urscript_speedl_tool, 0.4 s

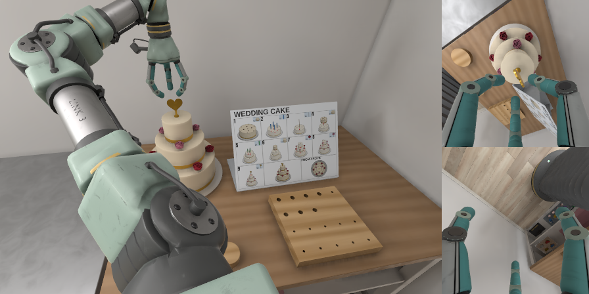R 461 253 -294, 0 100 0, -34 0 94, 142, tips 0 -82 147, 71 41 147, -71 41 147. L -156 248 615, 2 100 3, -19 -3 98, 45, tips 0 33 146, 25 -15 147, -25 -14 146. Base. Head 70 37. Camera 611, 0 60 80, 100 0 0

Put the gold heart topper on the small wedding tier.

speedl(in_tool([0.001, 0.000, 0.000, 0.00, 0.00, 0.00]), a=5) # right
rq_move(0) # right
set_thumb([0.000, 0.000, 0.000]) # right
set_index([0.000, 0.000, 0.000]) # right
set_middle([0.000, 0.000, 0.000]) # right
speedl(in_tool([0.207, -0.030, -0.019, -0.01, 0.01, -0.19]), a=5) # left
rq_move(92) # left
set_thumb([0.000, 0.028, -0.001]) # left
set_index([0.028, -0.015, 0.000]) # left
set_middle([-0.027, -0.017, -0.001]) # left
set_base([0.000, 0.000, 0.000])
set_head([0.00, 0.00])
